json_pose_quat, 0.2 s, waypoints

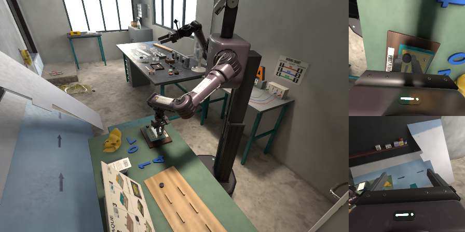R 451 -312 588, 93 23 -29, 23 -97 -2, 110. L 432 134 71, 0 0 -100, 83 56 0, 24. Base. Camera 334 1091 878, 0 -82 -57, -100 -2 2
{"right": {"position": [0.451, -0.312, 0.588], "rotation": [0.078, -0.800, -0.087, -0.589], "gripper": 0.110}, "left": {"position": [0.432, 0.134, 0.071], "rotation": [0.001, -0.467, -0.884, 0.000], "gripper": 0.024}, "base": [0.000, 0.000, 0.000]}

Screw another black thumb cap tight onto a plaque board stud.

{"right": {"position": [0.451, -0.313, 0.588], "rotation": [0.077, -0.799, -0.088, -0.589]}, "left": {"position": [0.432, 0.134, 0.070], "rotation": [0.001, -0.660, -0.751, 0.000], "gripper": 0.014}}
